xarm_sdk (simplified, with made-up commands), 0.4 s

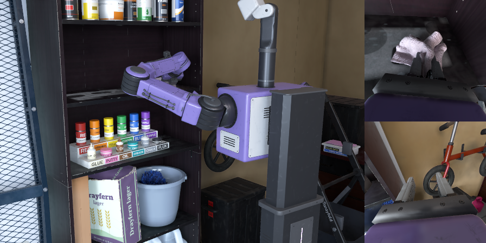R 459 -210 954, 99 -17 0, -17 -99 0, 55. L 612 102 1176, 83 -14 -54, -16 -99 1, 22. Base. Camera -1060 1058 1422, 83 -52 -22, -53 -85 0
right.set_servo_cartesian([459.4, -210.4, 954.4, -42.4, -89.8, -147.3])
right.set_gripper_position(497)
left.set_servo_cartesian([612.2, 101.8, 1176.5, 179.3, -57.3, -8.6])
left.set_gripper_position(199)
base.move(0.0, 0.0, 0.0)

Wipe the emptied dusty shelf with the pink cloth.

right.set_servo_cartesian([462.1, -209.0, 953.2, -34.2, -90.0, -155.5])
left.set_servo_cartesian([621.4, 116.0, 1163.6, 179.9, -56.1, -9.0])
left.set_gripper_position(115)
